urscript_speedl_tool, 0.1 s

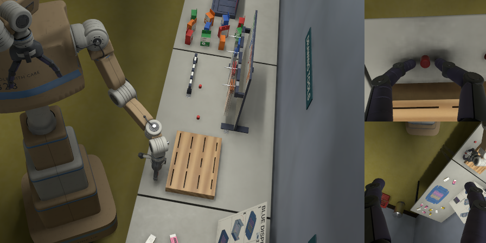R -388 1027 859, 3 100 -9, 93 0 35, 126, tips 0 -74 146, 0 74 147. L 6 1711 909, 0 100 0, 16 0 99, 30, tips 0 24 146, 0 -23 147. Base. Camera 1729, 6 82 57, 100 -7 0

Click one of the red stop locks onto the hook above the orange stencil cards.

speedl(in_tool([0.000, 0.000, 0.000, 0.00, 0.00, 0.00]), a=5) # right
rq_move(0) # right
set_thumb([0.000, 0.000, 0.000]) # right
set_index([0.000, 0.000, 0.000]) # right
speedl(in_tool([0.000, 0.000, 0.000, 0.00, 0.00, 0.00]), a=5) # left
rq_move(214) # left
set_thumb([0.000, 0.000, 0.000]) # left
set_index([0.000, 0.000, 0.000]) # left
set_base([0.000, 0.000, 0.00])
